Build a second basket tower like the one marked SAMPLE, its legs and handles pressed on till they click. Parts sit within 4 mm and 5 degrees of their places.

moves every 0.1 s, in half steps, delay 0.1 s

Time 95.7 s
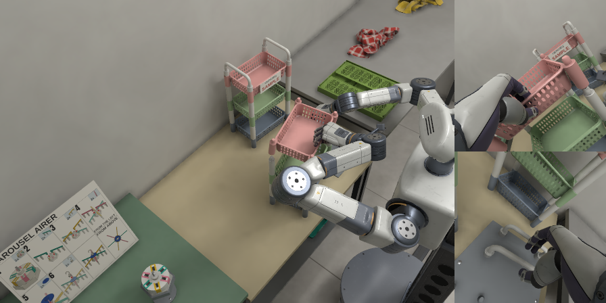C550 R567851579500600500426500567039t515520624i524573625m506574625r490541566l478540559e667810580 L554790506458584534562554444000t516460625i521445626m504447624r487451622l472450609e520753433

L500514500e506486499
L500514500499500498500e505486497
L498512501497500495500e504488494
L496508502496500493500e501488488
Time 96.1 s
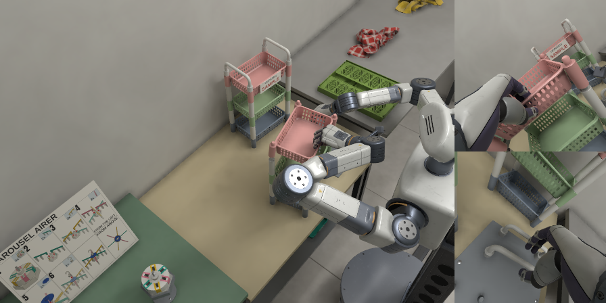C550 R567851579500600500426500568039t515520624i524573625m506574625r490541566l478540559e667810580 L554793506459585534563553443000t516460625i521445626m504447624r487451622l472450609e521751432

L495506503495500489500e501490484
L495506503492500488500e500490482
L495504503492500488500
L496502502495500489500
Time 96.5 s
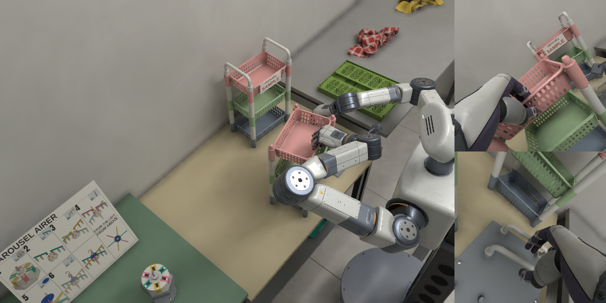C550 R567851579500600500426500568039t515520624i524573625m506574625r490541566l478540559e667810580 L554795507466589530567545441000t516460625i521445626m504447624r487451622l472450609e521749429

hold
hold
R500514500t500504500i500496500m500496500 Lt499491497i499506498
R500526500 Lt500497499i500502499m500501500r500501500
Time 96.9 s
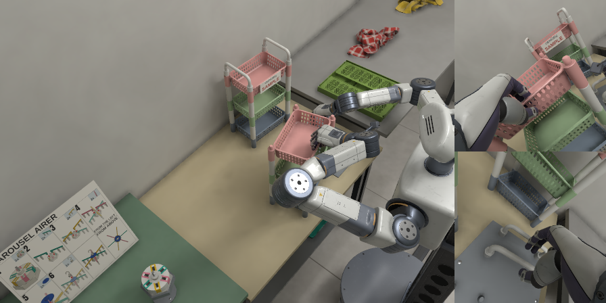C550 R567851579500600500426500567039t515520624i524573625m506574625r490541566l478540559e667810580 L553795507469591528569542440000t516460625i521445626m504447624r487451622l472450609e520749428

R500532500t500504500i500496500m500496500 L498498501t500501500i500499500m500499500r500499500l500499500
R500526500t500503500i500496500m500496500 L498492501t500503500i500497500m500496500r500497500l500496500
R500514500t500503500m500496500 L500466500t500505500i500495500m500494500r500494500l499494500
Rt500503500i500496500m500496500 L499438498500502500500t499516499i500485500m500483501r500480501l500480500
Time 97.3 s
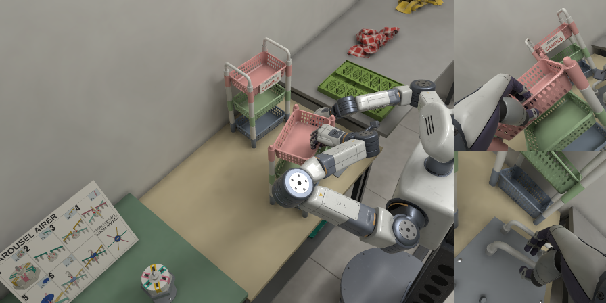C550 R567857579500600500426500567028t515525624i524568625m506568625r490541566l478540559e668812580 L553794507469591528568542440005t516464625i521443626m504445624r487449622l472447609e520749428

Rt500503500i500496500m500496500 L493414481500512500500t499523498i500482500m500482501r500476500l499479501e502472436
R500500500t500503500i500496500m500496500 L483410462500522500500t499517498r500482499e490486395
Rt500503500i500496500m500496500 L472424436500532500500t500507499i500494499m500494500l501491499e480516358
Rt500498500i500496500m500496500 L464448419500538500500t500499500m500498500l501495499e479548338
